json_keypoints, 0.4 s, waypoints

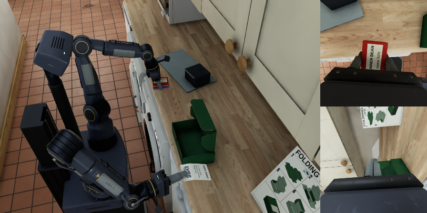R 408 -307 185, 97 26 0, 0 0 -100, 0. L 416 318 132, 28 -3 -96, -9 -100 0, 57. Base. Camera 261 -920 1164, 8 71 -69, 99 -16 -5
{"right": {"points": [291.8, -338.2, 185.1, 407.6, -306.8, 195.2, 407.6, -306.8, 175.0]}, "left": {"points": [382.5, 321.0, 247.7, 412.6, 279.1, 132.6, 419.3, 356.3, 132.4]}, "base": [0.0, 0.0, 0.000]}

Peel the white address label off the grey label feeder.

{"right": {"points": [291.9, -338.8, 184.8, 407.7, -307.4, 194.9, 407.7, -307.4, 174.9]}, "left": {"points": [382.5, 320.4, 248.1, 412.9, 281.5, 133.0, 419.1, 352.9, 132.8]}, "base": [2.4, -12.8, 0.009]}
